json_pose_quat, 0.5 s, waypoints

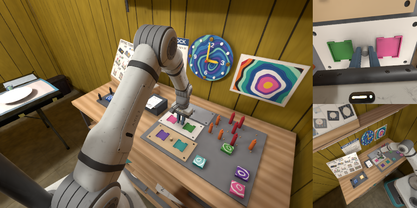R 581 207 29, 0 0 -100, -24 97 0, 17. Camera 114 -206 660, 46 63 -63, 79 -61 -4
{"arm": {"position": [0.581, 0.207, 0.029], "rotation": [0.001, 0.119, -0.993, 0.000], "gripper": 0.017}}

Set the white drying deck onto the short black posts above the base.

{"arm": {"position": [0.581, 0.207, 0.056], "rotation": [-0.001, 0.125, -0.992, 0.001], "gripper": 0.000}}
